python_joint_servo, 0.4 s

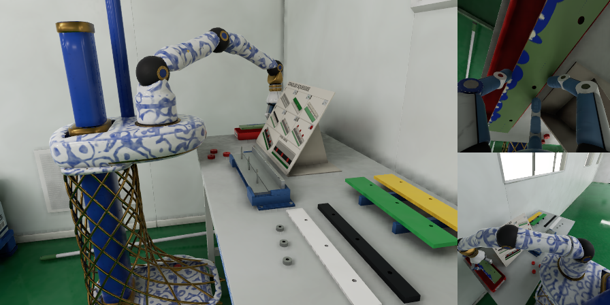R joints -41 67 -21 56 14 64 115, 588 282 61, -1 -14 -99, -2 -99 14, 58, tips 0 -47 145, 25 20 142, -25 20 142. Torso joints 576. Base. Camera 118 -1160 406, 15 94 -30, 98 -17 -4
arm.servo_j([-0.708, 1.165, -0.374, 0.972, 0.249, 1.125, 2.013])
arm.gripper.move(0.058)
arm.move_thumb(0.000, -0.047, 0.145)
arm.move_index(0.025, 0.020, 0.142)
arm.move_middle(-0.025, 0.020, 0.142)
torso.move(0.576)
base.move(0.000, 0.000, 0.000)

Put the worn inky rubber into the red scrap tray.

arm.servo_j([-0.694, 1.203, -0.371, 0.902, 0.251, 1.153, 2.019])
arm.gripper.move(0.043)
arm.move_thumb(0.000, -0.026, 0.141)
arm.move_index(0.025, 0.005, 0.139)
arm.move_middle(-0.025, 0.005, 0.139)
